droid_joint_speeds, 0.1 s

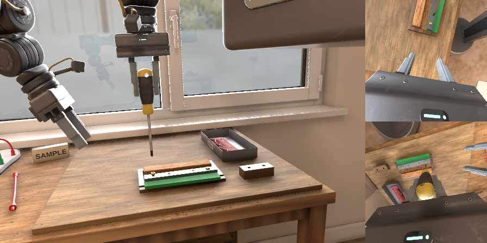R joints 112 -16 -119 79 -59 27 28, 502 77 986, 0 0 -100, 36 93 0, 33. L joints 86 36 -103 79 -63 26 26, 553 216 890, -17 -45 -88, -94 35 0, 56. Torso joints 751. Camera -41 326 1048, 82 -52 -23, -54 -84 -5

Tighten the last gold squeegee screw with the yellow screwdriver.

[0.09, -0.05, -0.14, 0.04, 0.21, 0.08, -1.71, 0.99, -0.01, -0.01, 0.00, 0.00, 0.00, -0.01, 0.01, 0.49, 0.005]
